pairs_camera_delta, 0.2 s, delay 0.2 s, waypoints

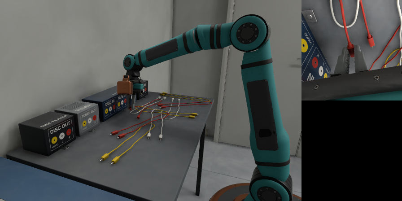R -104 31 1061, -7 99 8, 96 9 -25, 12. Camera 1198, 1 -96 -29

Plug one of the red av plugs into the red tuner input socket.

position x=+22 y=-55 z=+72 rotation rx=-0.9 ry=+36.8 rz=+11.7 grip=-12
